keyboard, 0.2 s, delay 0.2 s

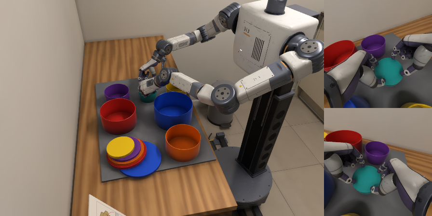R -92 852 1225, 3 89 -46, -100 0 -8, 33, tips 15 14 125, 15 80 126, 6 44 75, -10 40 66, -22 38 59. L -86 852 1153, -4 89 46, 100 1 8, 33, tips 15 -14 125, 14 -79 125, 6 -43 74, -10 -40 66, -21 -39 59. Base. Camera 935, -1 64 77, 100 1 0

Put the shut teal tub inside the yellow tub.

R> a1 f2 w12 i1 z2 thumb 0 1 -1 L> d2 f2 s13 k2 thumb 1 -2 -1 index 1 -1 0
